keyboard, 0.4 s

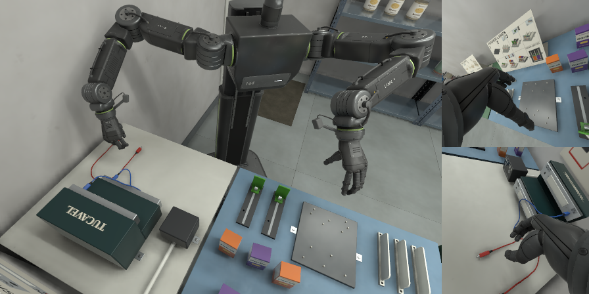R -331 676 590, 6 95 31, 26 28 -93, 26, tips 12 20 104, 20 58 105, 6 59 105, -8 34 55, -18 33 50. L 352 516 348, 0 100 0, -24 0 97, 81, tips 13 10 103, 18 -89 104, 3 -90 105, -11 -90 102, -24 -88 86. Base. Camera 800, 5 76 65, 100 -6 0

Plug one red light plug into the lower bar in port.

R> d12 f30 w27 k7 q28 l5
